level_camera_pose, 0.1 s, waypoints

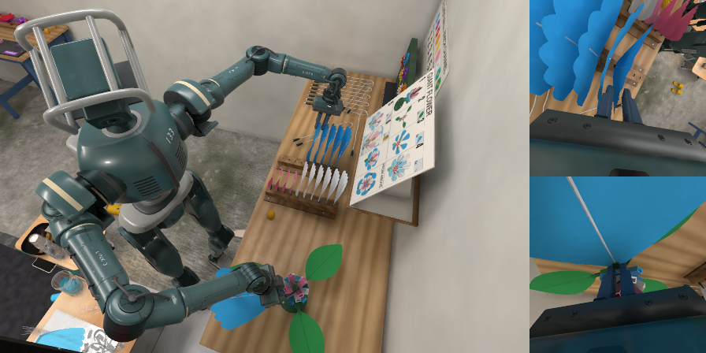R 14 974 259, 36 93 7, -20 0 98, 9. L 198 860 880, -22 96 -19, -97 -20 13, 17. Base. Camera 1877, -3 81 59, 100 3 0
R503743315536593507480500598009 L549715470478596481403480513017 B500500500

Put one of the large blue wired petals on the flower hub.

R504744315536593507481500598000 L550715470
